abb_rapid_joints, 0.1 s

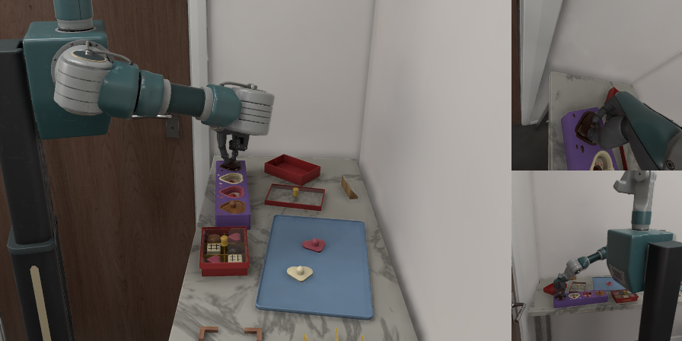R joints 76 -2 -105 94 -143 66 -103, 437 242 69, 1 -2 -100, 83 56 0, 4, tips 15 33 124, 16 60 125, 7 44 66, -9 41 59, -21 41 53. Torso joints 811. Base. Camera 97 -1210 716, 25 87 -42, 96 -27 1
MoveAbsJ [75.6,-1.9,-104.9,94.0,-143.0,66.1,-102.9], vmax, fine, tool0;
g_MoveTo 4.1;
Set_thumb [15.3,32.6,124.3];
Set_index [15.8,59.9,125.4];
Set_middle [6.7,43.6,66.0];
Set_ring [-9.5,41.3,58.6];
Set_little [-21.2,41.1,52.9];
Set_torso [811.2];
Set_base [0.0,0.0,0.0];

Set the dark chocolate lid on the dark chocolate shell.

MoveAbsJ [73.8,-1.5,-104.1,93.5,-144.2,66.1,-104.0], vmax, fine, tool0;
g_MoveTo 0.5;
Set_thumb [16.0,39.4,122.4];
Set_index [16.7,54.2,124.0];
Set_middle [6.6,43.6,66.6];
Set_ring [-9.6,40.9,58.7];
Set_little [-20.6,40.8,53.4];
Set_torso [812.6];
Set_base [0.0,-0.1,0.0];
